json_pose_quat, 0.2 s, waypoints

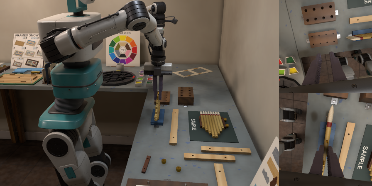R 409 35 115, -1 -1 -100, 100 -5 -1, 11. L 408 269 249, 0 0 -100, -4 -100 0, 24. Base. Camera 447 -1201 628, -9 92 -37, 100 9 -3
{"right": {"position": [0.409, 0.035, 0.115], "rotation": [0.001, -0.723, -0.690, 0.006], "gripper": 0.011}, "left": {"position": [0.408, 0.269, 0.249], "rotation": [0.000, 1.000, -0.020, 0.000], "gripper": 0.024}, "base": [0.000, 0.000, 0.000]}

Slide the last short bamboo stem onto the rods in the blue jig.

{"right": {"gripper": 0.024}}
